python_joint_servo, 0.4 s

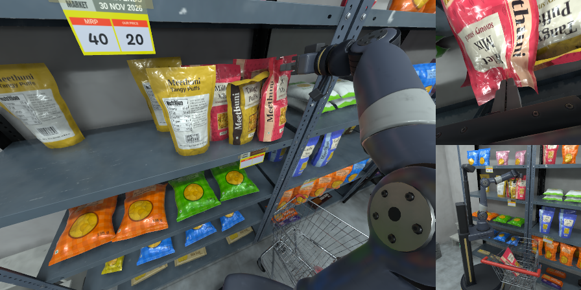R joints 8 13 57 57 57 125, 606 82 1525, 76 60 -25, -63 78 -1, 1. Torso joints 577. Base. Head 13 38. Camera 25 174 1616, 77 18 -61, 23 -97 0
arm.servo_j([0.142, 0.230, 0.989, 0.991, 1.002, 2.186])
arm.gripper.move(0.001)
torso.move(0.577)
base.move(0.000, 0.000, 0.000)
head.move(0.235, 0.657)

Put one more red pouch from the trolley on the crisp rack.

arm.servo_j([0.141, 0.222, 1.047, 1.022, 0.973, 2.134])
arm.gripper.move(0.000)
head.move(0.232, 0.657)
